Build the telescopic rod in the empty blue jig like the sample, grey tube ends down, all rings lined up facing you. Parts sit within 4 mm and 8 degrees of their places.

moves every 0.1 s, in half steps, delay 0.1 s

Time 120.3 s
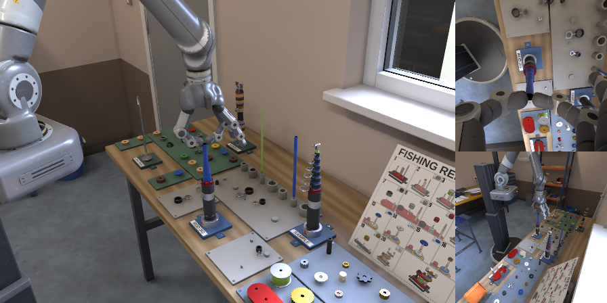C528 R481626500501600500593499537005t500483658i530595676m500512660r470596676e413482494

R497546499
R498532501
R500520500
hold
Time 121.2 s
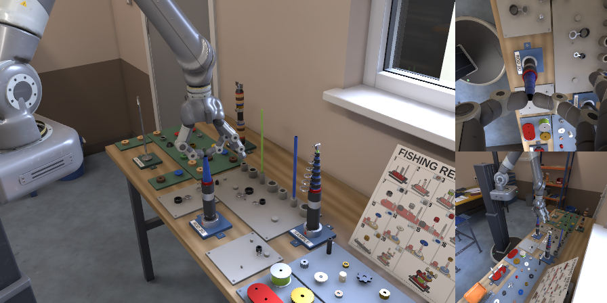C528 R481633500502600500593498537005t500483658i530595676m500512660r470595676e418487498

Rt500497500m500503500
R500498500t500495500m500505500
Rt500495500i500509496m500507500r500509496
Rt500497500i500517491r500519490
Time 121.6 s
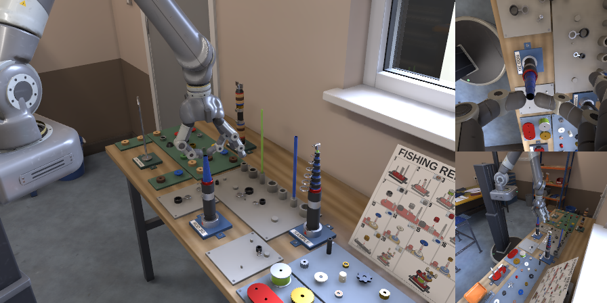C528 R481633500502600500593498537014t500479658i530597675m500516660r470597675e418486498

Ri500517490r500520488
R504496500t500502500i500516489m500500499r500516489
R515484504i500514490m500499500r500512491
R534476511i500511492r500508493
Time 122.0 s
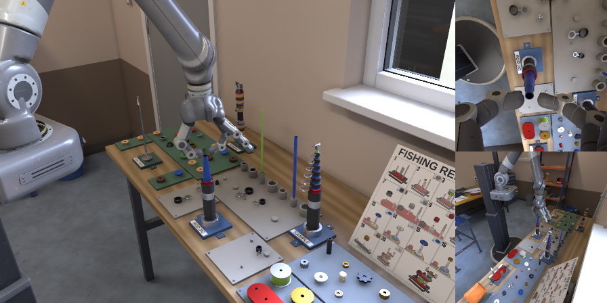C528 R482631500502600500593498537016t500479658i530618662m500519660r470620661e418486498

R567476519501500497500i500506495r500505496
R595482528
R608486531501500497500i500502498
R610488532503500496500
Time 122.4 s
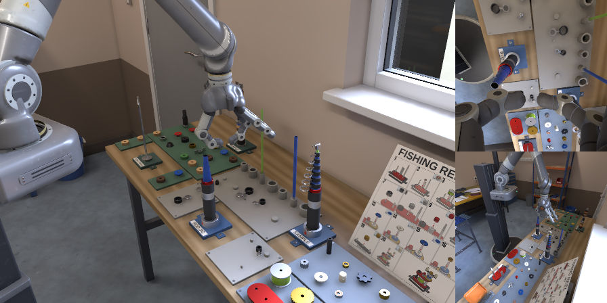C528 R501626506503600501593497537015t500480658i530623659m500518660r470625657e425492501

R608488531503500496500
R609488530502500495500e554552517
R613492533504500494500e555556514
R608494533t500500499
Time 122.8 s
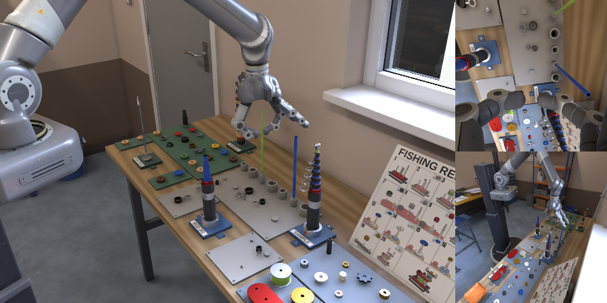C528 R523624512505600502593494537015t500480659i530623659m500518660r470624657e434500504

R597498527503500496500
R581502522502500495500
R554508517
R531512510
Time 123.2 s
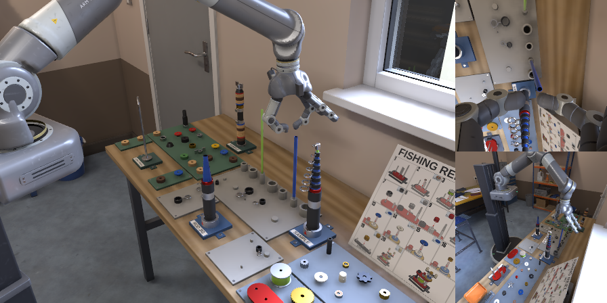C528 R543625518507600502593492537015t500480658i530623659m500518660r470624657e449515505

R515508504
hold
hold
hold
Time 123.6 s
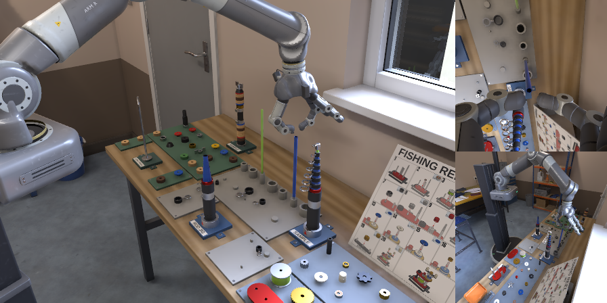C528 R545626519508600503593492536015t500480658i530623659m500518660r470624657e450517504

R498508501
R498518501502502499500
R500520500
R500514500t500504500i500502498m500496500
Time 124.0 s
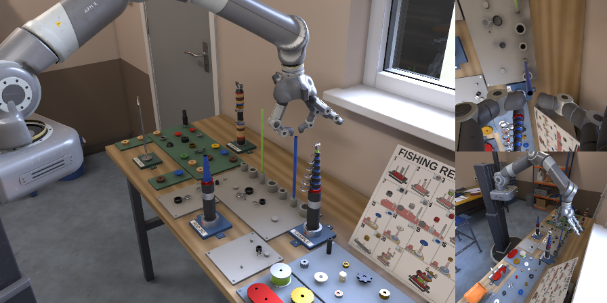C528 R545629519509600504593491536015t500480658i530623659m500518660r470624657e451518505

R499512498t500505500m500495500
R499508498m500495500
R500504500t500504500m500495500
Rt500503500m500495500
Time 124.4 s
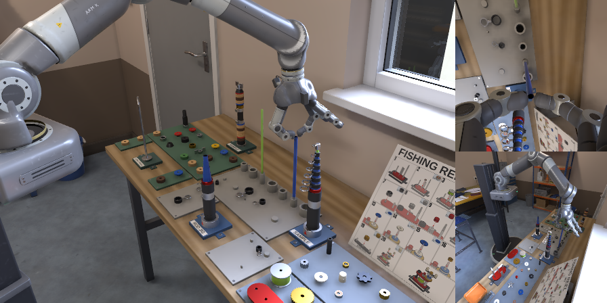C528 R545630519509600504593491536005t500485658i530622660m500513660r470624657e451519505

Rt500503500m500495500
Rt500499500m500499499
Rt500503497i500501499m500493495r500498501
Rt500507495i500497502m500487491r500495505
Rt500510493i500494505m500484489r500493506
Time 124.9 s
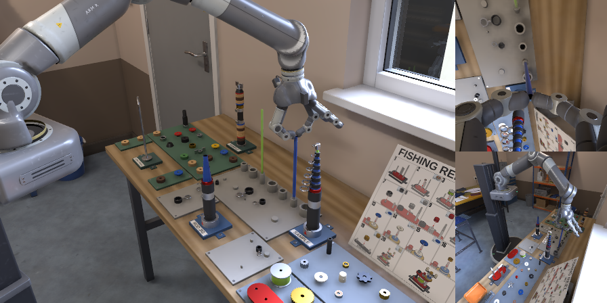C528 R545630519509600504593491536002t500485658i530621660m500511660r470624658e451519505

Rt500510494i500493506r500492506
Rt500511494i500495504m500483490r500492506
Ri500495503r500492506
R500496500i500496503m500483489r500492505
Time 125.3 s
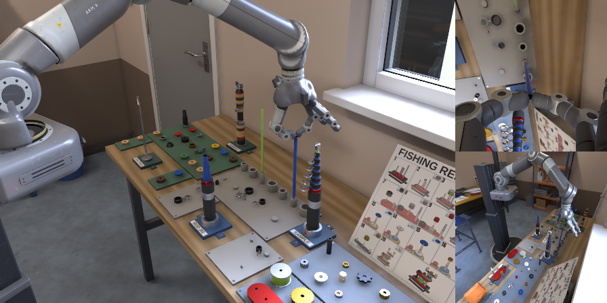C528 R545630519509600504593491536002t500485658i530612667m500511661r470613666e451519505

R500478500r500492505
R497458499i500501499r500492505
R489442496r500492505
R477432493500502500500
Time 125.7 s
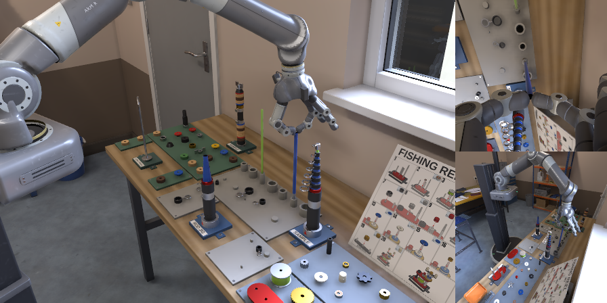C528 R545626519509600504593491536002t500485658i530607671m500511661r470605671e450516504

R452426487500506500500e446438499
R426422479500510500500
R412422477498514501500
R410424474499516503500
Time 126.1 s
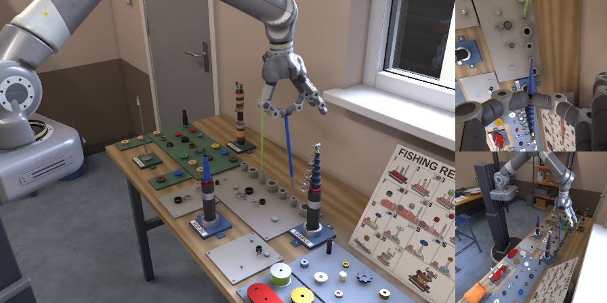C528 R533608515510599504595490530002t500485659i530603673m500510660r470599675e433497502

R412426473499516503500
R410426474499516503500
R408426475499516503500
R408426475496518502500
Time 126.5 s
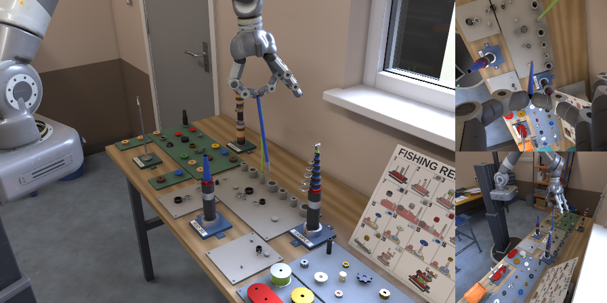C528 R515593510510599503597490520002t500485659i530603673m500510660r470599675e419485496

R413432475496516502500
R417436475499514503500e427456428
R425444478499512503500e440462420
R433452481497508504500
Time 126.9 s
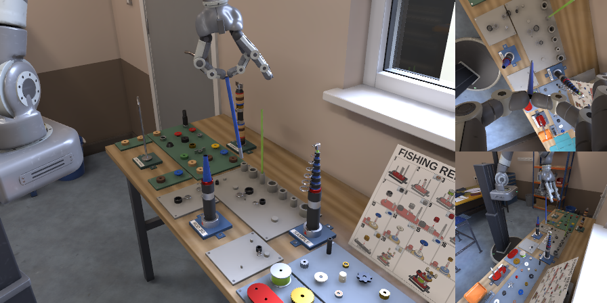C528 R496578504511599502599489508002t500485659i530603673m500510660r470599675e400472480

R443460483497506504500
R456476486498506501500
R469490490498504501500
R485496496
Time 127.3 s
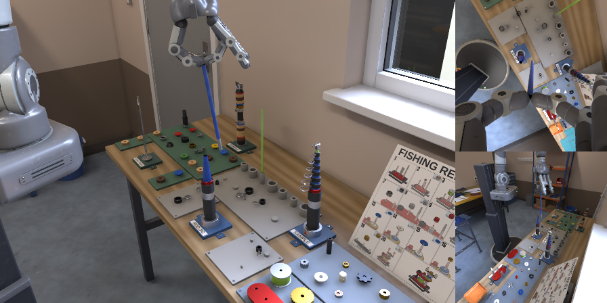C528 R482570500510599501599490502002t500485659i530603673m500510660r470599675e395466453

hold
R499498503
hold
R499500498499500503500
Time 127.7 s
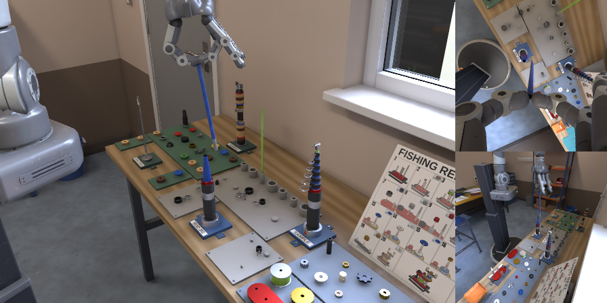C528 R481569500510600500600490502002t500485659i530603673m500510660r470599675e395466452

R500502500500500504500t500511492m500484490r500500499
R500504500501500506500
R500504496501500511500r500499500
R501504493501500513500r500496501
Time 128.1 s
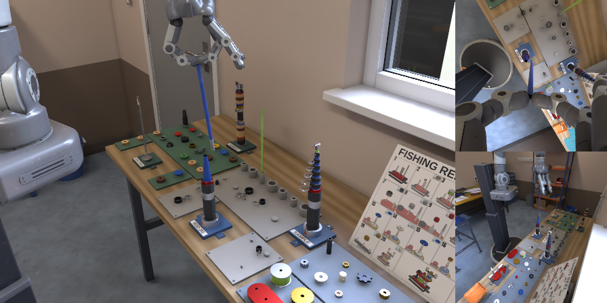C528 R481570500506600500600494502002t500485658i530603673m500510660r470598675e394467460

R501504497501500513500
R499504498500500509500
R502504499500500504500
R500504500
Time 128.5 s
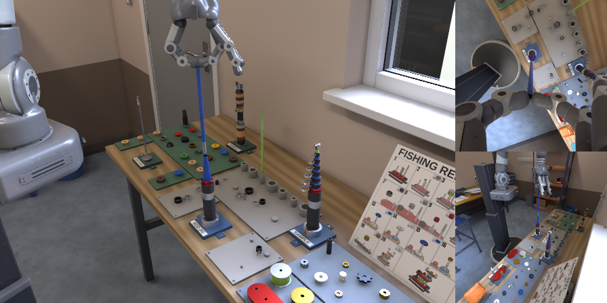C528 R481571499498600501600502502002t500485658i530603673m500510660r470594676e395468468

R500504500
R500504500
hold
hold
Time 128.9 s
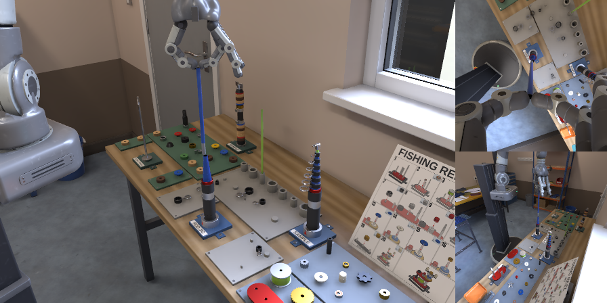C528 R481572499497600501600503502002t500485658i530603673m500510660r470594676e395468469

hold
R502500499
R504500500
hold
R503500501
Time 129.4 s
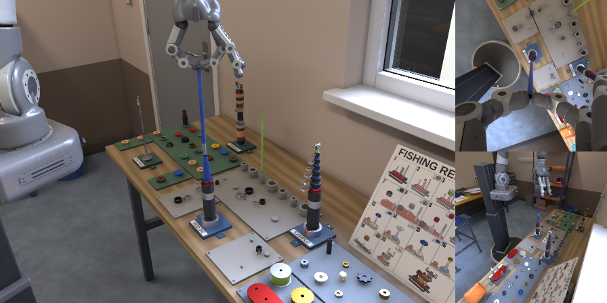C528 R482572499497600501600503502002t500485658i530603673m500510660r470594676e395469469

hold
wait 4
R500502500
R500506500m500484491
R500508500
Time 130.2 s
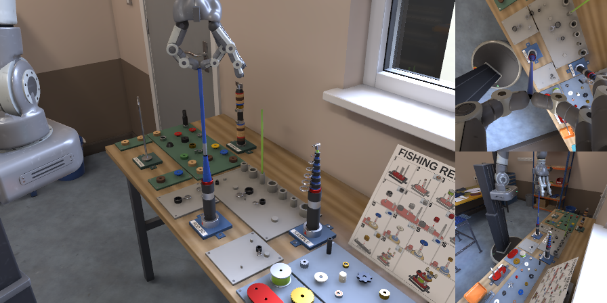C528 R482572499497600501600503502002t500485658i530603673m500510660r470594676e395469470

R500508500
R500506500
R497508499
R500508500
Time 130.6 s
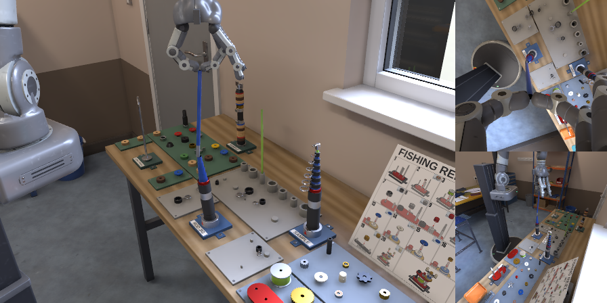C528 R482573499497600501600503502002t500486658i530603673m500511661r470594676e396469471

R500506500
hold
hold
hold
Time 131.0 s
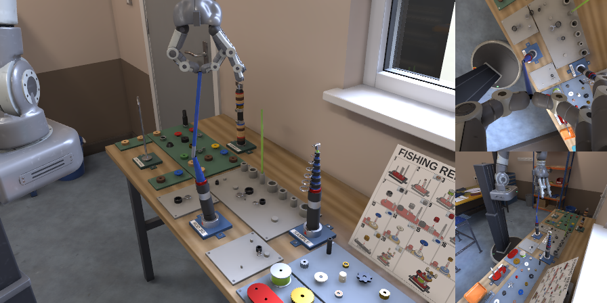C528 R482574499497600501600503502002t500486658i530603673m500511661r470594676e396469471

R500496500
R500488500e495500498
R500484500
R498484501
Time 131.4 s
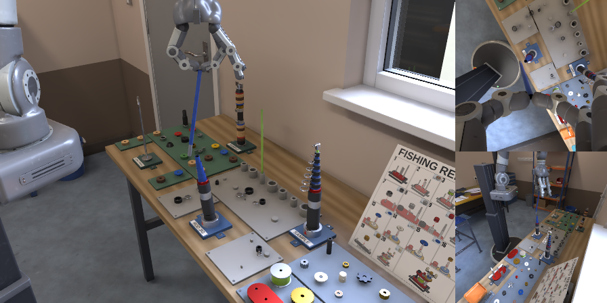C528 R482572499497600501600503502002t500486658i530603673m500511661r470594676e395469470

R500488500
R502492499
R500496500
hold
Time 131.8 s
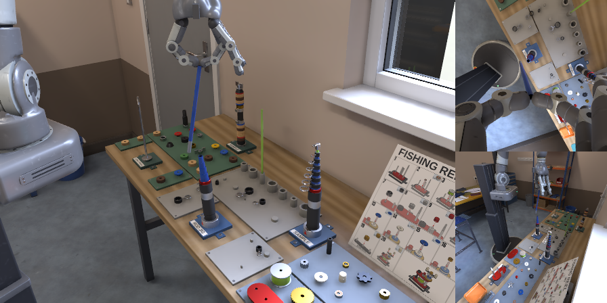C528 R482570499497600501600503502002t500486658i530603673m500511661r470594676e395469469

hold
hold
hold
R499500498500500496500m500482489
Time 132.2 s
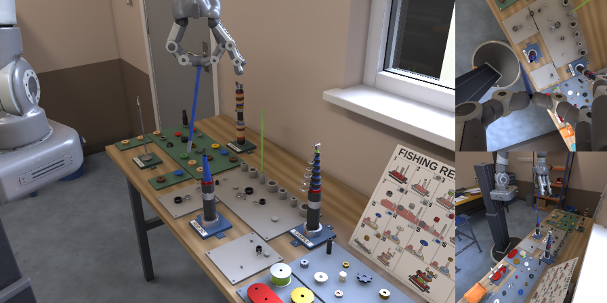C528 R482570499497600501600503502002t500486658i530603673m500511661r470594676e395469469

R497502499500500491500
R493502499500500487500
R491502500500500482500
R493504499500500482500
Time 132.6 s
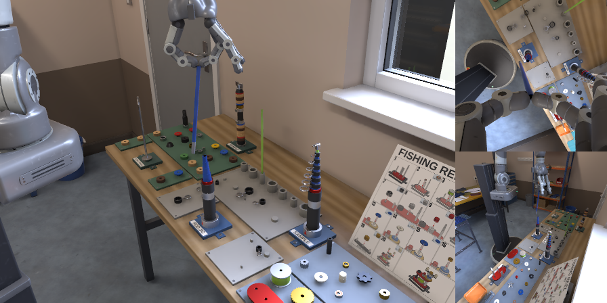C528 R480571499507600501600493502002t500486658i530603673m500511661r470594676e394466454

R496504500501500484500e519500405
R497502504502500486500
R497500504
hold
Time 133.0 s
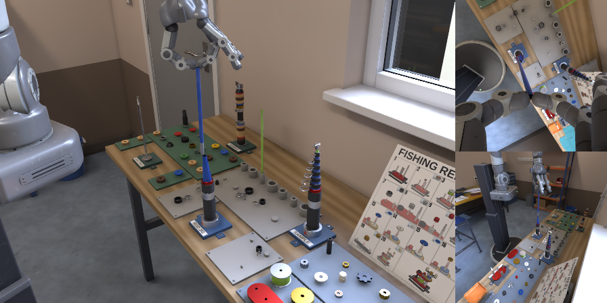C528 R480571500517599502599483502002t500486658i530603673m500511661r470594676e397467440

R500502500
hold
hold
R500502500
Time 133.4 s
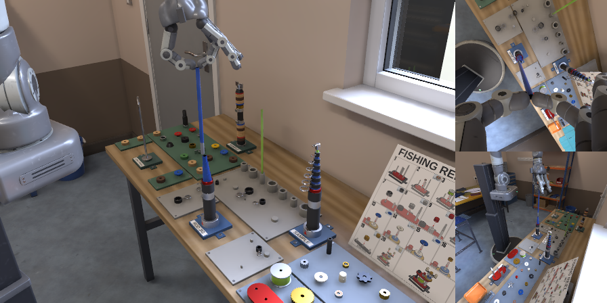C528 R480571500517599502599483502002t500486658i530603673m500511661r470594676e397467440

R502502499
R504502498
R504500498
R504500500
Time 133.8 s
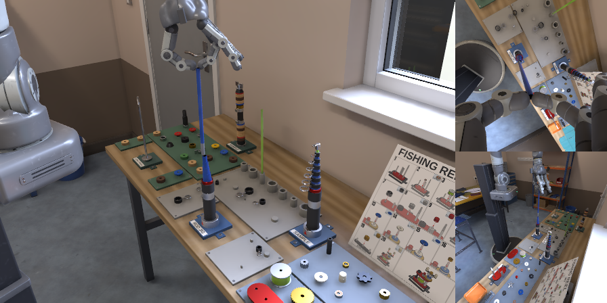C528 R480572499517599502599483502002t500486658i530603673m500511661r470594676e397467440

R503502501
hold
R500502500t500510494m500482487
hold
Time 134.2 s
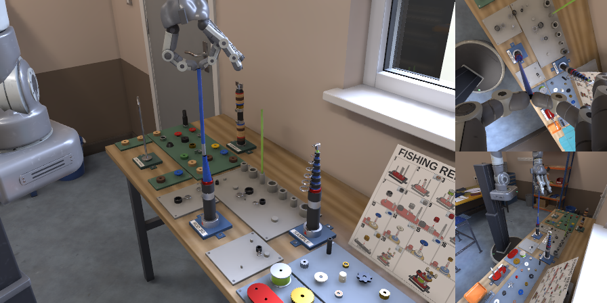C528 R481572500517599502599483502002t500486658i530603673m500511661r470594676e397466442

hold
hold
hold
hold
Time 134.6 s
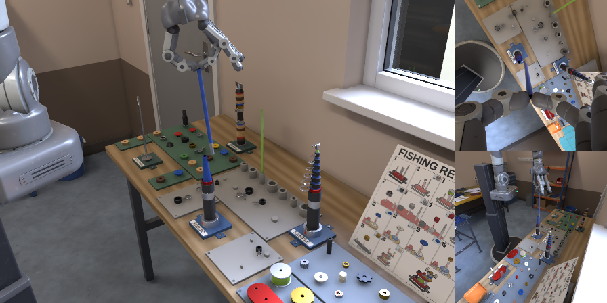C528 R481572500517599502599483502002t500486658i530603673m500511661r470594676e397466442

hold
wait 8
R498498501500500504500
R497498499498500510500
R498498501499500512500
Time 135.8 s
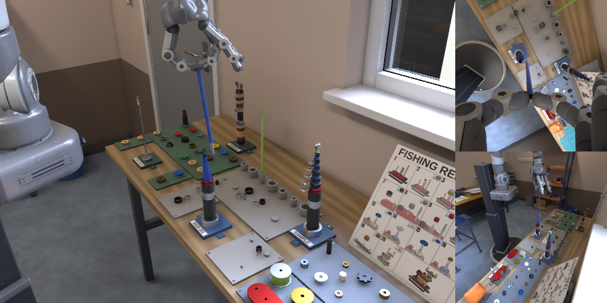C528 R481572499513599502599487502002t500486658i530603673m500511661r470594676e396466446

R499498503499500512500
R498498501500500509500
R501498502500500504500
R500498500
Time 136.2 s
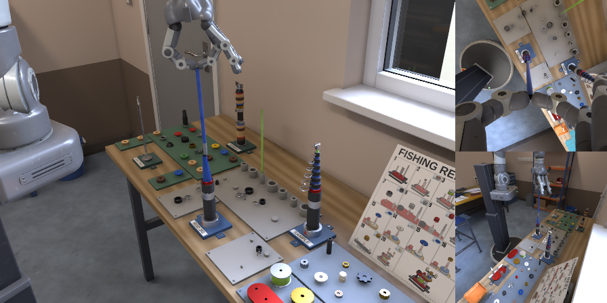C528 R480572500507600501600493502002t500486658i530603673m500511661r470594676e394466455

R500498500
R500498500
hold
hold
R499500498
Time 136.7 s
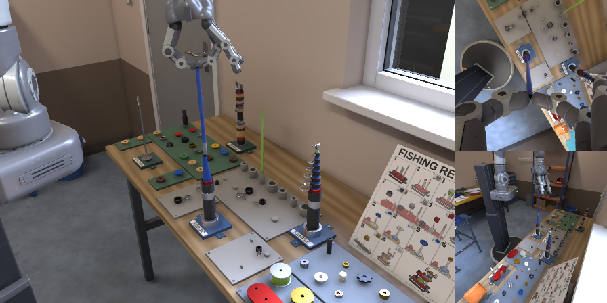C528 R480571500507600501600493502002t500486658i530603673m500511661r470594676e394466456

R497500499
R496500500
R496502500
hold
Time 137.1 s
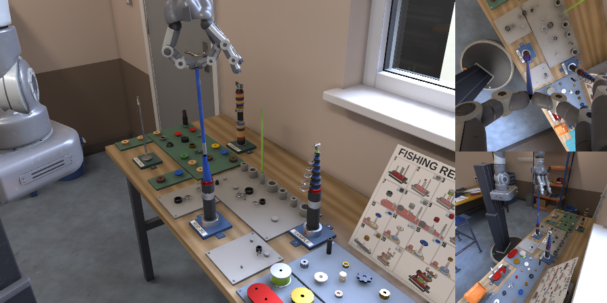C528 R480571500507600501600493502002t500486658i530603673m500511661r470594676e394466455

R500502500
R500502500
R500502500
hold
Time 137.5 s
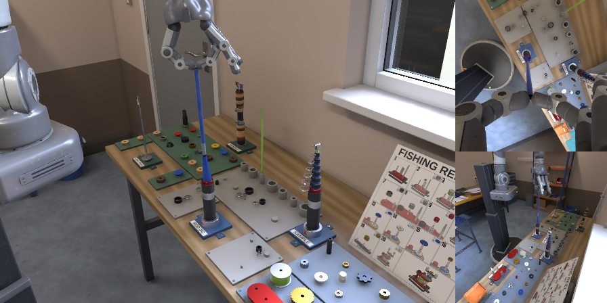C528 R479572500507600501600493502002t500486658i530603673m500511661r470594676e394466455

hold
hold
R500502500
R500504500
R500504500
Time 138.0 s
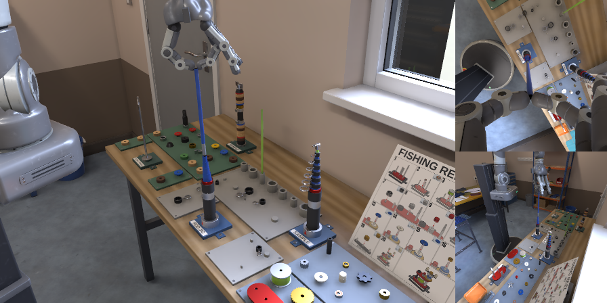C528 R479572500507600501600493502002t500486658i530603673m500511661r470594676e394466455

R500504500
R500504500
R500504500
hold
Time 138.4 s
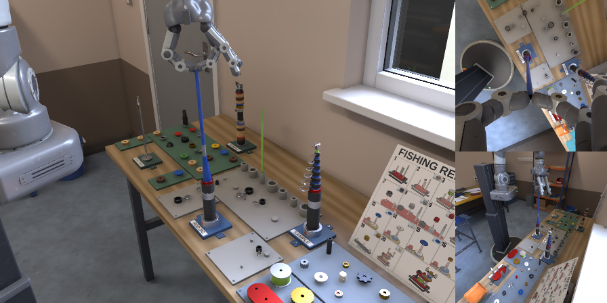C528 R479573500507600501600493502002t500486658i530603673m500511661r470594676e394466456

R499502498
hold
hold
R503500501499500503500
